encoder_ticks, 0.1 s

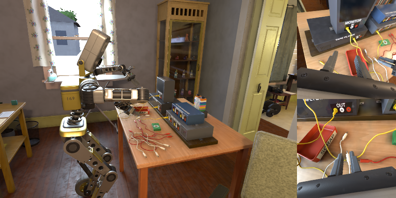R joints 90 14 -118 126 -159 82 112, 399 18 846, 74 24 -63, 31 -95 0, 19. L joints 101 82 -89 117 -81 52 -3, 475 273 1028, 59 -45 -67, -61 -79 -1, 47. Torso joints 350. Base. Camera 27 -1261 1409, 33 89 -31, 94 -34 2
3070,2209,701,3485,240,2977,3322,19,3196,2981,1037,3377,1121,2639,2016,47,350,0,0,2048

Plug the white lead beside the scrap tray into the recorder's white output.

3044,2208,682,3459,207,2962,3325,19,3196,2981,1037,3377,1121,2639,2016,47,350,0,0,2048
